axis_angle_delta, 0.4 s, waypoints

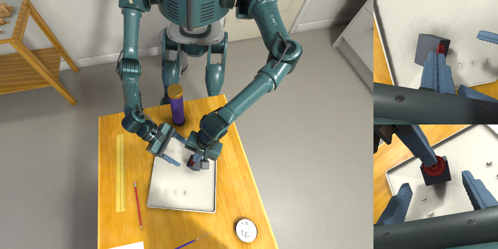R 605 25 89, 22 76 -61, 96 -28 0, 74. L 616 82 82, 17 -21 -96, -27 -95 16, 0. Base. Camera 832 91 778, -45 -8 -89, -13 99 -2

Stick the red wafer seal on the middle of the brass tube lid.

right position: 0.0 0.0 0.0
left position: 0.0 0.1 0.1; rotation: -0.55 -0.84 0.02 0.1; gripper: 0.0
base: 0.0 0.0 0.0
